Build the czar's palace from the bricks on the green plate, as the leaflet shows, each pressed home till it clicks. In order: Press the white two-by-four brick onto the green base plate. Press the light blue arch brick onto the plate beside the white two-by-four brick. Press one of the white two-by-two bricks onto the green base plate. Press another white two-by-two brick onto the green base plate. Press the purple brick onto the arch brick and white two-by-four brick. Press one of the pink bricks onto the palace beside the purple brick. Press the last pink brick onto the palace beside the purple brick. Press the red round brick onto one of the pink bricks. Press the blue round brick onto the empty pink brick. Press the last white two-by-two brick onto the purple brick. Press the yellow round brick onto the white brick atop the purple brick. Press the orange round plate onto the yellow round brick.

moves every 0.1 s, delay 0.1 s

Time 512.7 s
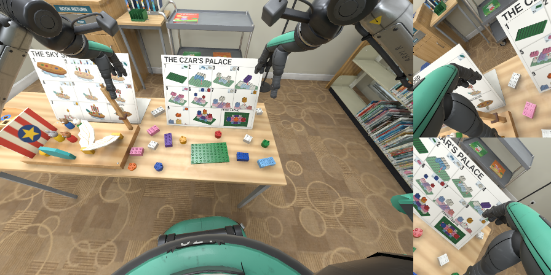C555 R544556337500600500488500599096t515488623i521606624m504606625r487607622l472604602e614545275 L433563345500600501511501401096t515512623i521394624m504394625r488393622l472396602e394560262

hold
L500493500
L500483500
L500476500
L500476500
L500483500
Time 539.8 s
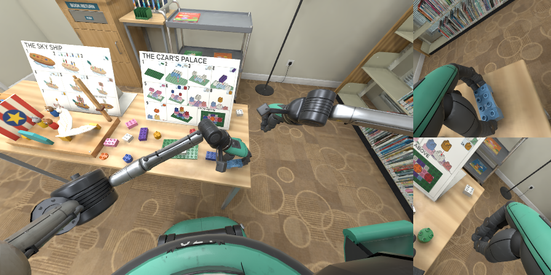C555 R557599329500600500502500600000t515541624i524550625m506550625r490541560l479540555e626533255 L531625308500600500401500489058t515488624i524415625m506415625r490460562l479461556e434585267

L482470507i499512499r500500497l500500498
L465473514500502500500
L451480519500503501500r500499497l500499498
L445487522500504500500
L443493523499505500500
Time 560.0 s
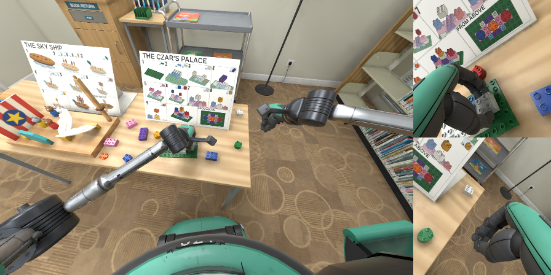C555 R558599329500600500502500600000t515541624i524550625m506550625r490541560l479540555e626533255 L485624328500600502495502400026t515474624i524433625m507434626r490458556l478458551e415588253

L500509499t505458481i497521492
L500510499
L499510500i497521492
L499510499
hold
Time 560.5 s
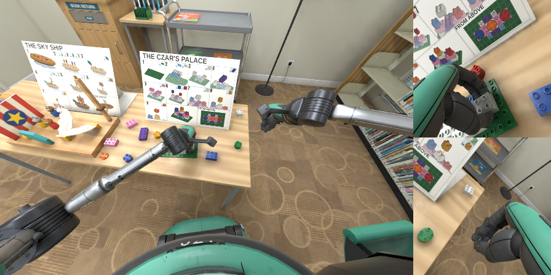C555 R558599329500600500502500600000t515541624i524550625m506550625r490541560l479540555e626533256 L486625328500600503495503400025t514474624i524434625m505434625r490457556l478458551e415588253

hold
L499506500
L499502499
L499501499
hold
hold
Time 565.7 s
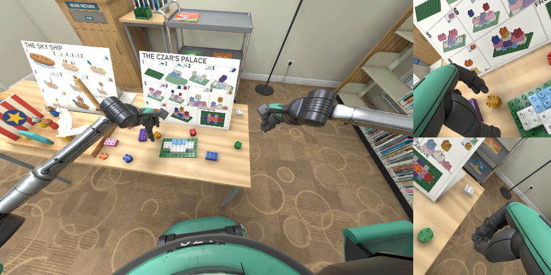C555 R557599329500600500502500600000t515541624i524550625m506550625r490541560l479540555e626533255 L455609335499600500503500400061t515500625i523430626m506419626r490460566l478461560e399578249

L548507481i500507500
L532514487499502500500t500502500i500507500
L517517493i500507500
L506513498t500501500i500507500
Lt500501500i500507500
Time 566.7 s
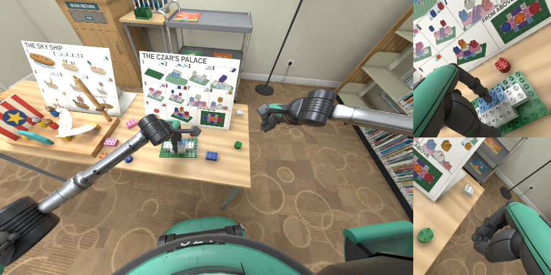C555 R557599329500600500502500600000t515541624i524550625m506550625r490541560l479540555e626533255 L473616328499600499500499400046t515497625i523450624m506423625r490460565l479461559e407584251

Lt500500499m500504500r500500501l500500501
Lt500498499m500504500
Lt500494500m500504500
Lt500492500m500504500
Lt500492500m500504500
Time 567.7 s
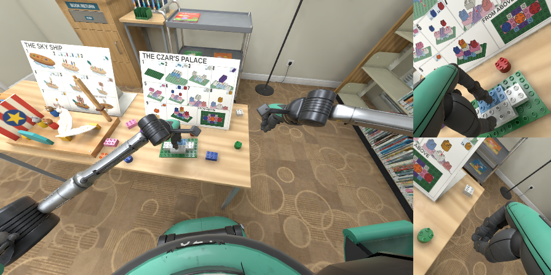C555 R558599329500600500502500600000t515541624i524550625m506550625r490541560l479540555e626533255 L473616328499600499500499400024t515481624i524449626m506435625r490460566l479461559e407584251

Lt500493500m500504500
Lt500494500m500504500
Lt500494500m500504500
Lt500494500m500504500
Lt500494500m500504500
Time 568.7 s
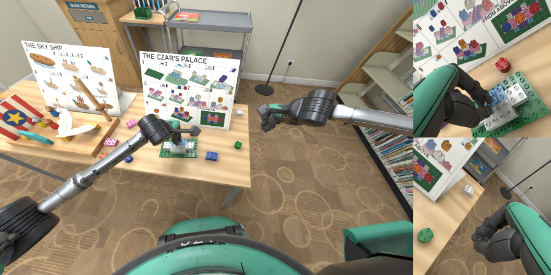C555 R557599329500600500502500600000t515541624i524550625m506550625r490541560l479540555e626533255 L472616328499600499500499400002t515464625i523449626m506446625r490460566l479461559e406584251

L458493516501497499500t500517500i500479500m500482500
L449492520501496500500t500518500i499481500m500482500
L444493522500496500500t500518500i499482500m500482500e477481493
L444494522500496499500t500518500i500483500m500483500
L446497521500496499500t500517500i500484500m500484500
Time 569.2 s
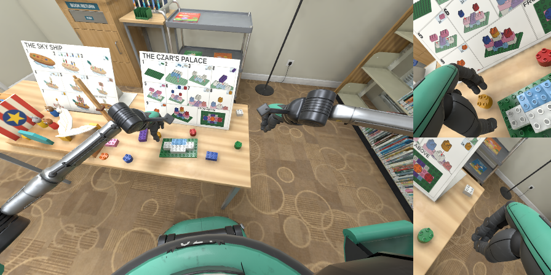C555 R558599329500600500502500600000t515541624i524550625m506550625r490541560l479540555e626533255 L447612338500600500505500400063t515491625i523414626m506414625r490460566l479461559e395575246

L453501518500497500500
L467508512
L482511507501498500500
L493508502
hold
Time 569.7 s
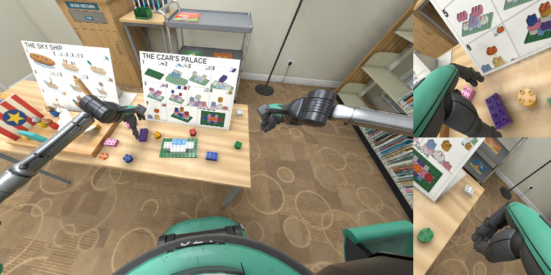C555 R558599329500600500502500600000t515541624i524550625m506550625r490541560l479540555e626533255 L429615345501600500510500400090t515506625i523401626m506401625r490460566l479461559e392573244

hold
L501500500
L501503499t500497500i500503500m500504500
L501509497499500501500i500504500m500505500
L501515496t500497500m500505500
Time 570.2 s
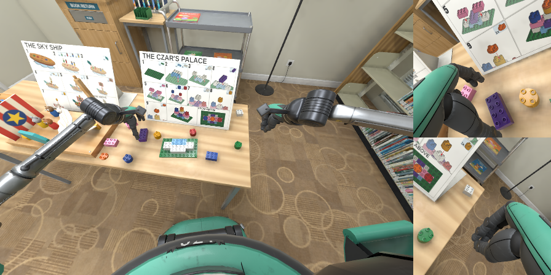C555 R558599329500600500502500600000t515541624i524550625m506550625r490541560l479540555e626533255 L429617344500600500510500400084t515503625i523404626m506404625r490460566l479461559e392573244

L501520497500500501500t500497499i500503499m500505500
L500520499t500497500i500503500m500505500
L500516499t500497500i500504500m500505500
L500509500t500495500i500505500m500505500
L500504500t500496500m500505500
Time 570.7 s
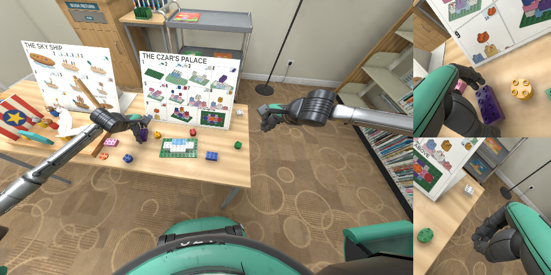C555 R558599329500600500502500600000t515541624i524550625m506550625r490541560l479540555e626533255 L430625344499600500510500400074t515499625i523409626m506411625r490460566l479461559e393575243

Lt500496500i500504500m500505500
Lt500496500i500505500m500505500
Li500505500m500505500
Lt500496500i500505500m500505500
Lt500501500i500505500m500499500
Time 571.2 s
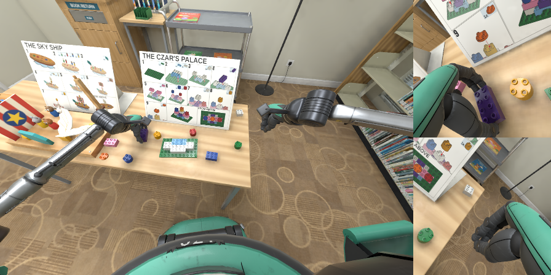C555 R558599329500600500502500600000t515541624i524550625m506550625r490541560l479540555e626533255 L430626344499600500510500400062t515494625i523416625m506418625r490460566l479461559e393576243

Li500505500m500499500
Lt500494500i500502500m500503499
Lt501483499i500504499m500508498r500500497l500500498
Lt501475498i499508499m500511498l501500497
Li499510499r500500497
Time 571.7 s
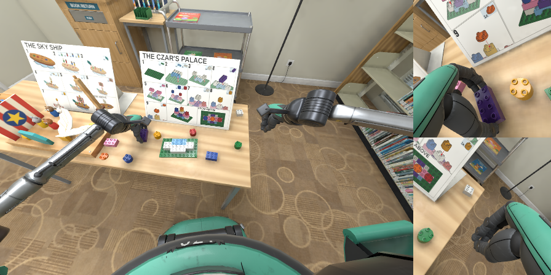C555 R558599329500600500502500600000t515541624i524550625m506550625r490541560l479540555e626533255 L430626344499600500510500400059t515492624i523418625m506419625r490460564l479461558e393576243

Lt501477498i499512499m500513498r500500497l501499497
Lr500500497
Lr500500497l500500498
L501495500r500500497l500500498
L501484500
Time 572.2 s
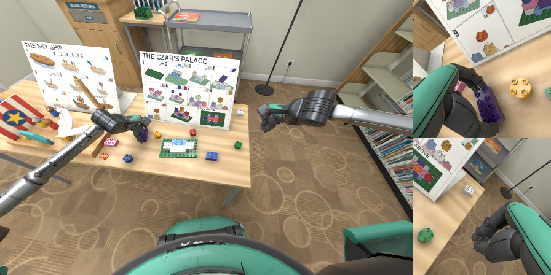C555 R558599329500600500502500600000t515541624i524550625m506550625r490541560l479540555e626533255 L430625344499600500510500400058t515492625i523419625m506419625r490460560l479460554e393576243

L506473498r500499497l500499498
L519468493500501500500
L535469488499503500500e502497509
L547477484499504500500r500499499l500499499
L553485482499504500500
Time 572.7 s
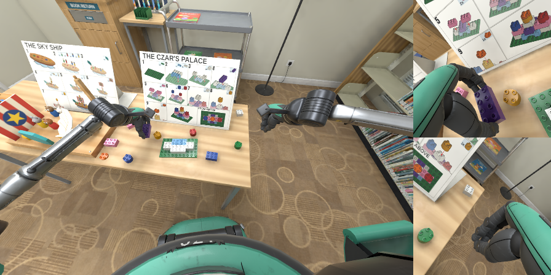C555 R558599329500600500502500600000t515541624i524550625m506550625r490541560l479540555e626533255 L443611339499600500506500400058t515492625i523419625m506419625r490459557l478459552e394574246

L556493481499505500500
L555498482499505500500r499499499
L552503482500504500500
L543509485500503500500
L527515490
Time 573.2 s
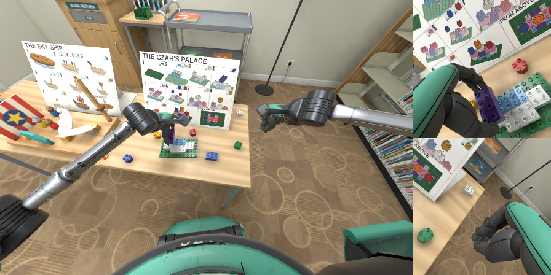C555 R557599329500600500502500600000t515541624i524550625m506550625r490541560l479540555e626533255 L470611330499600499499499400058t515492625i523419625m506419625r490458556l478458551e405582252

L512517495
L504510498
hold
hold
L499503500500501501500
L499505500501502501500e496498500
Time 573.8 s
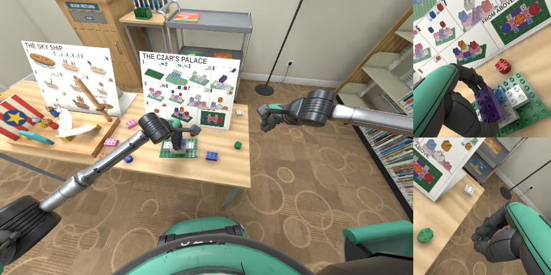C555 R557599329500600500502500600000t515541624i524550625m506550625r490541560l479540555e626533255 L473616329499600499499499400058t515492625i523419625m506419625r490458556l478458551e407584251

L499506500
L499505500
L500504499
L500503499
hold
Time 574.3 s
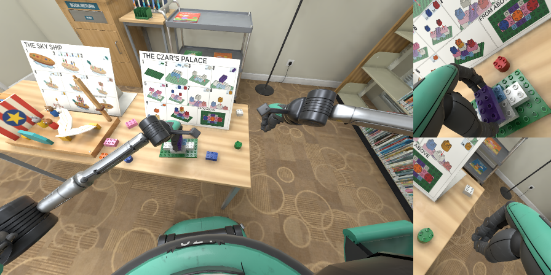C555 R558599329500600500502500600000t515541624i524550625m506550625r490541560l479540555e626533255 L473618329498600500497500400058t515492625i523419625m506419625r490458556l478458551e406583251

L500501500
hold
hold
L500505500t503464494i499516498m499517496r500499500
L500509500t504455488i498521496m499522493
L500511500t504454488i498521496
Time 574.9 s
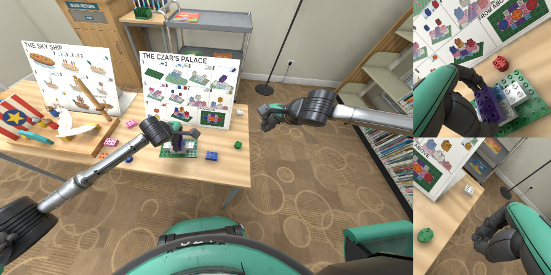C555 R557599329500600500502500600000t515541624i524550625m506550625r490541560l479540555e626533255 L473619329498600500497500400058t515492625i523420625m506420625r490457556l478458551e406584251

L500514500499500501500t505453487i499522496m500522493
L499516500
L499514499t504453488
L499514499
L500513499
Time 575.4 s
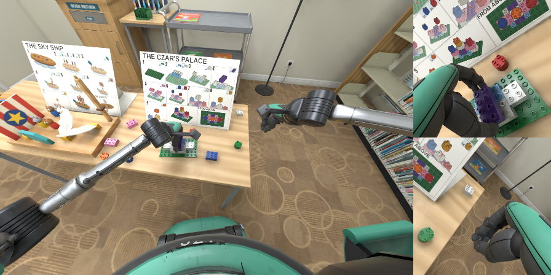C555 R557599329500600500502500600000t515541624i524550625m506550625r490541560l479540555e626533256 L472620330498600500497500400057t515493624i524421625m507421624r490457556l478458551e407584251

L500508499
L500502499
L500501499
hold
hold
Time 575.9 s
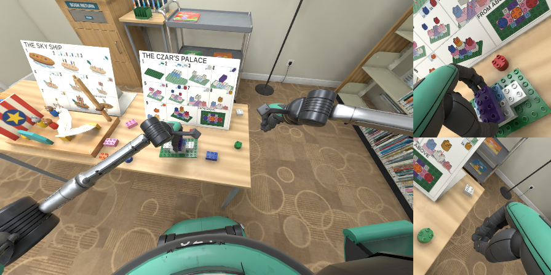C555 R558599329500600500502500600000t515541624i524550625m506550625r490541560l479540555e626533255 L473620329498600499497499400057t515493624i524421625m507421624r490457556l478458551e407584251

L500501500t502463493i498516497m499517496
L500500501t501487499i499506499m500506499
L500499501t500501500i500499500m500499500
L499496501t500501500
L498485501500499500500t500501500i500498500m500498500
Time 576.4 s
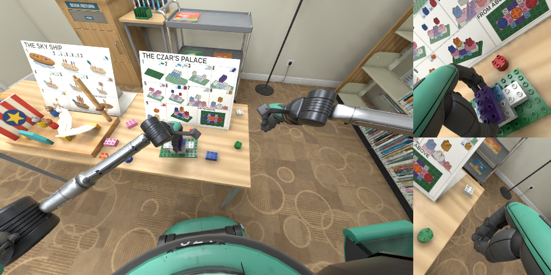C555 R558599329500600500502500600000t515541624i524550625m506550625r490541560l479540555e626533255 L472619329498600499497499400062t515496624i524419625m507419625r490457556l478458551e407584251

L493474503500498500500t500501500i500498500m500498500
L477473512500493500500t500503500i500495500m500495500r500501501l500501501
L458480522500488500500t500506500i500490500m500490500r500500503l500501504e487487503
L447488527500483499500t500503500r500501504l500501503e486487501
L443493529500480499500i500495500r500503505l501501506e489489501
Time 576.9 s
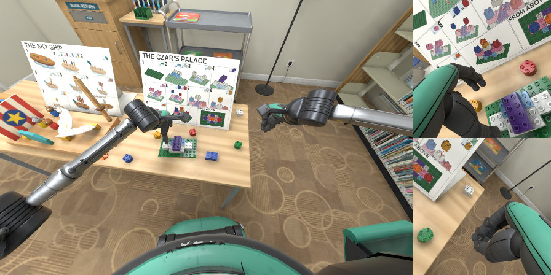C555 R558599329500600500502500600000t515541624i524550625m506550625r490541560l479540555e626533255 L457609337499600499513499401076t515500624i524409625m507410625r490458559l478460554e402579253

L442497529500478500500t500499500r500503504
L442499529500477500500t500499500r500502503l501501504
L443501529501477500500t500499500r500500502
L443503529501478501500r500500502
L445507528501481501500
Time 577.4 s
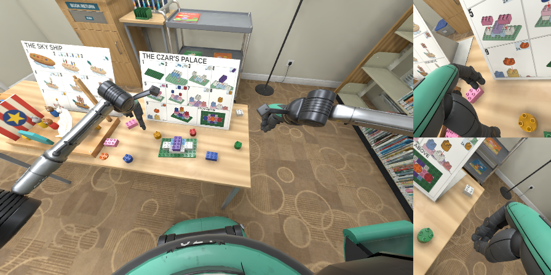C555 R558599329500600500502500600000t515541624i524550625m506550625r490541560l479540555e626533255 L427608352500600499551499414076t515499624i524408625m507408625r490461564l479461559e401576256

L450511525501484500500r500499501
L464515518501489501500r500499501
L480517511501494501500
L492513505
hold
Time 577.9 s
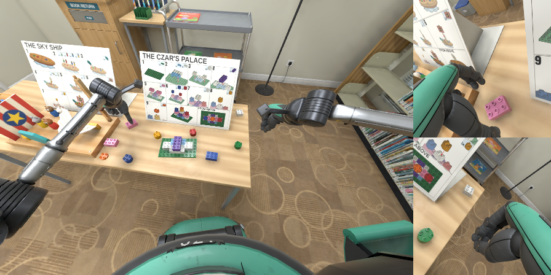C555 R558599329500600500502500600000t515541624i524550625m506550625r490541560l479540555e626533255 L411615360500600499565499424076t515499624i524408625m507408625r490460566l479461559e404575259

hold
hold
Lt500496500i500504500m499503500
L500501499t500490500i500510500m499509500
L500506499t500486500i500513500m500512500
L501513499t500487500i500511500m500512500e499501498
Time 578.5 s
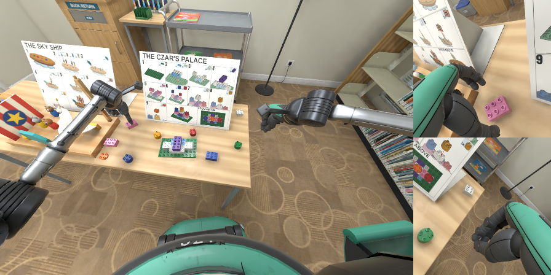C555 R558599329500600500502500600000t515541624i524550625m506550625r490541560l479540555e626533255 L411616360500600500565500424063t515493624i524415625m506414625r490460566l479461559e404575259

L501519499t500490500i499505500m500504500
L500520499t500501500i500501500
L500517499t500499500i500501500m500501500
L500511500t501485497i499509499m500510498r500500498l500500499
L500505500t500499500i500502500m500501500r500500501l500500501
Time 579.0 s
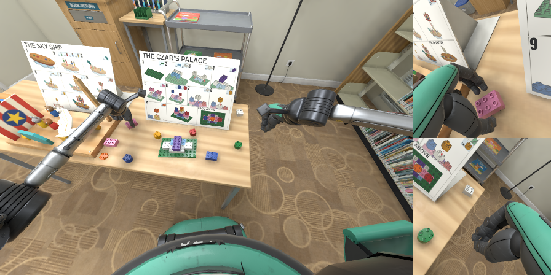C555 R558599329500600500502500600000t515541624i524550625m506550625r490541560l479540555e626533255 L411625360500600500565500424046t515483624i524423625m506422625r490460566l479461559e405577258

Lt500496500i500503500m500502500r500500501l501500500
Lt499507501i501496500m500497501l500500501
hold
Lt500499501i500502501m500502501
Lt500495500m500504500
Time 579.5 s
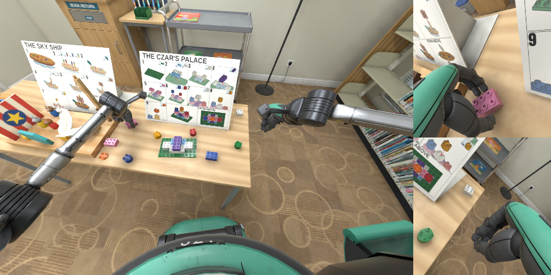C555 R558599329500600500502500600000t515541624i524550625m506550625r490541560l479540555e626533255 L411626360500600500565500424041t515481624i524425625m506425625r490460566l478461560e405577258

Lt500495500i500504500m500505500
Lt500495500i500507500m500505500
Lm500505500
Lt500496500i500506500m500505500
Lt500499500i500502500m500501500
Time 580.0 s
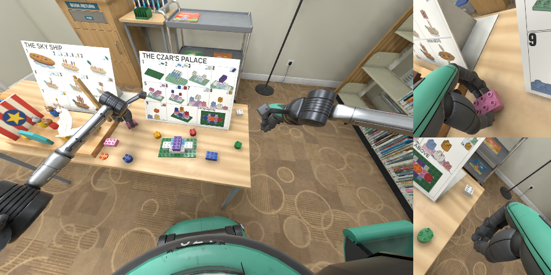C555 R558599329500600500502500600000t515541624i524550625m506550625r490541560l479540555e626533255 L411625360500600500565500424029t515476625i524432626m506432626r490460566l478461560e405577258

Lt501490498i499505499m500503499r500500499l501500499
L500498500t502482495i499509497m500506497r500500497l501500497
L500487500t502477493i498511496m500509496
L502475499500501500500r500500497l501500497
L513466492500506500500i498513497m499510497r500500497l501500497
L526464483500511500500r500500497
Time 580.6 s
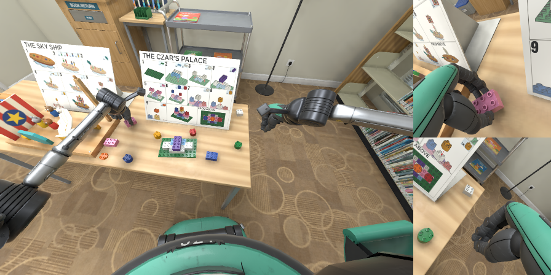C555 R558599329500600500502500600000t515541624i524550625m506550625r490541560l479540555e626533255 L412619359500600500564500423026t515474624i523433625m507432625r490460563l479461556e403576257

L538470475500516500500r500500497l500500498
L546478471500520499500t502478493r500500497l500500498e488498485
L550487468499523499500e489499486
L551492467499524500500i499513496r500499498l500499498e492500487
L552497466499524500500
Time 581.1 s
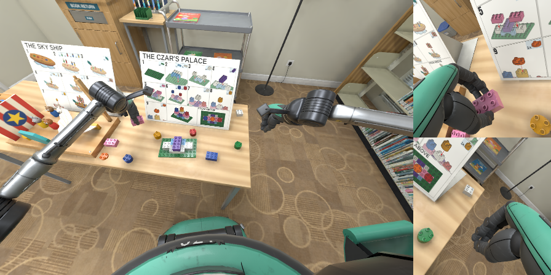C555 R558599329500600500502500600000t515541624i524550625m506550625r490541560l479540555e626533255 L433607346500600500536501407026t515474624i523433626m506432625r490460558l479461553e397575250

L552499467499523499500
L550504468499520499500r499499499l500499499
L545507471500516499500
L531513480500510499500
L516517489500505499500r500498499l500499499
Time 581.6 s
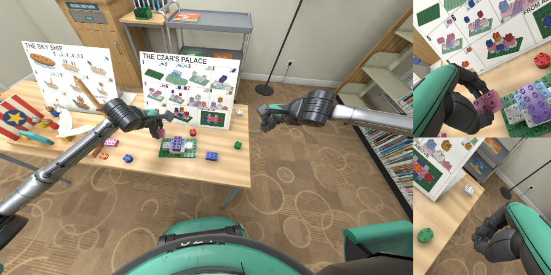C555 R557599329500600500502500600000t515541624i524550625m506550625r490541560l479540555e626533255 L458608330500600501502501400026t514474624i524433626m506432625r490459557l478459551e398579247

L506512496
L502505499
hold
hold
L500503500500499500500
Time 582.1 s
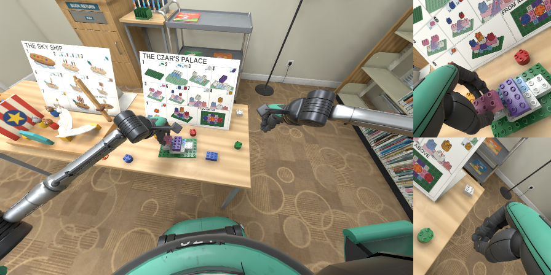C555 R557599329500600500502500600000t515541624i524550625m506550625r490541560l479540555e626533255 L461612328500600500499500400026t514474624i524433626m506432625r490457556l478458551e399580246

L500506500
L501510499500499500500
L501511500
L501510500
L501507500
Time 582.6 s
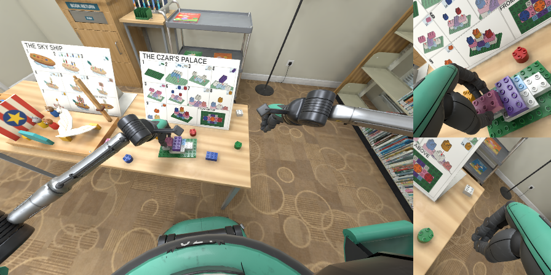C555 R558599329500600500502500600000t515541624i524550625m506550625r490541560l479540555e626533255 L461617328500600500501500400026t514474624i524433626m506432625r490457556l478458551e400581245

L501505500
L500503500
hold
hold
hold
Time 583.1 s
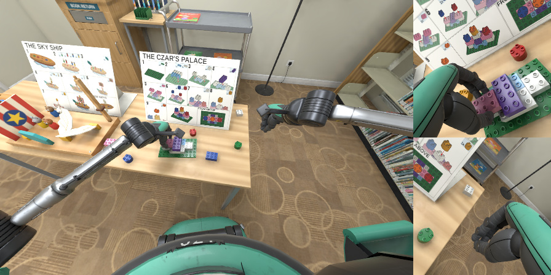C555 R557599329500600500502500600000t515541624i524550625m506550625r490541560l479540555e626533255 L462619328500600501501501400026t515474624i524433626m506432625r490457556l478458551e400582244

hold
L500501500t504478493
L499501499
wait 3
L500504500t504467488i497518494m500515494l500500501
L500508500t505459481i497523491m499520491
L500511500t506458480
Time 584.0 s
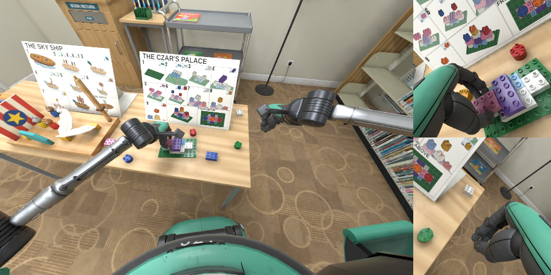C555 R557599329500600500502500600000t515541624i524550625m506550625r490541560l479540555e626533255 L461619329500600501501501400025t515474624i524434625m506433625r490457556l478458551e400582244

L500513500l501500500
L499514500
L500513499
hold
L500512499e499500500
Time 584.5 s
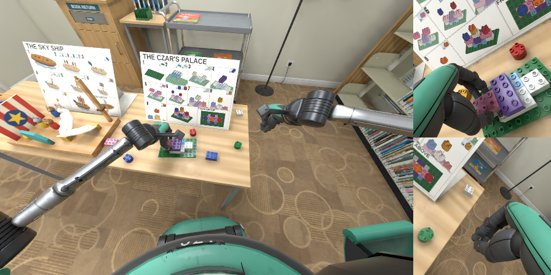C555 R557599329500600500502500600000t515541624i524550625m506550625r490541560l479540555e625533256 L461620329501600502501502400025t515474624i525434625m505434624r490457556l478458551e400582244

L499507499
L499502499
L500501500
hold
hold
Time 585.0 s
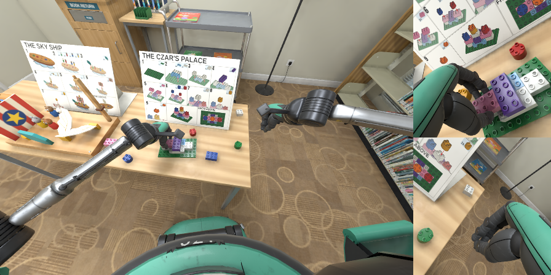C555 R557599329500600500502500600000t515541624i524550625m506550625r490541560l479540555e626533255 L461620328500600501501501400025t515474624i525434625m505433624r490457556l478458551e400581244

hold
L500501500t503467487i497517494m500515494
L499500500t501488497i499506498m500505498
L499499500t500501500i500499500m500499500
L499496500t500501500i500499500
L499485500t500501500i500499500m500499500
L495475501500500501500t500501500i500498500m500498500
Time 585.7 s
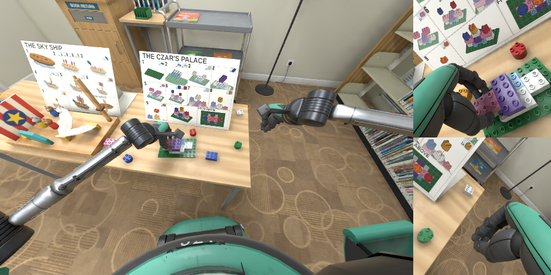C555 R558599329500600500502500600000t515541624i524550625m506550625r490541560l479540555e626533255 L461619328500600500501500400030t515477624i525432625m506432625r490457556l478458551e399581245

L477474502500501502500t500506500i500495500m500494500r500501501l500501501
L458480503499502503500t500510500i500490500m500489500r500500503l500500503
L445487503499502505500t500513500i499487500m500486500r500501504l500501504
L441492503500502506500t500508500m500491500r500502507
L440496504500502506500l501502505
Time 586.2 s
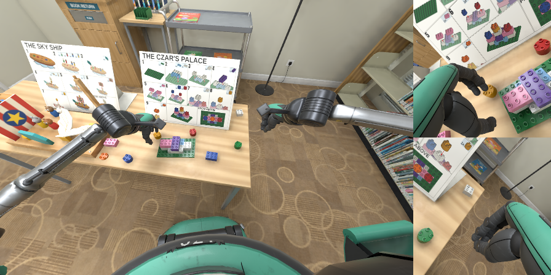C555 R558599329500600500502500600000t515541624i524550625m506550625r490541560l479540555e626533255 L443608329494600500498500400054t515488624i524420625m506418625r490458560l478459554e388571239

L440499504500503506500r500501505l501502503e476470480
L439501504500503507500r500500502l501501503
L440504504500502507500r500500501
L443508503500502506500r500500501
L449512502500502504500l500500501
